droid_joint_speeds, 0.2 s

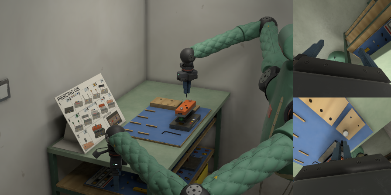R joints 33 112 -41 127 101 -74 -97, 464 -610 143, 0 -1 -100, -87 -50 0, 9. L joints 71 33 -75 95 74 -96 59, 814 91 -3, 0 0 -100, 0 -100 0, 110. Torso joints 586. Base. Camera 682 1643 960, 0 -94 -35, -100 0 0

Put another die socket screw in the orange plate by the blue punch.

[0.06, -0.23, 0.30, 0.18, -0.01, -0.33, -1.52, 1.00, 0.00, 0.00, 0.00, 0.00, 0.00, 0.00, 0.00, 0.00, 0.000, 0.000, 0.000, 0.00]
